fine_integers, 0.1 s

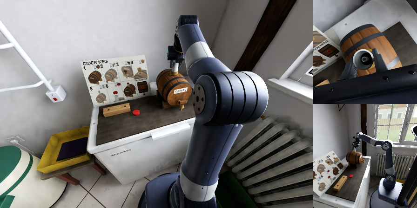R 595 -67 266, 51 -6 -86, -13 -99 0, 35. Base. Head -10 42. Camera 23 140 504, 73 -12 -67, -17 -99 0
59524,-6693,26631,29891,-1890,8299,3510,0,0,0,-1666,7315

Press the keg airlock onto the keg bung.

59549,-6741,26297,29890,-1887,8296,45,-12,2,-1,-1664,7302
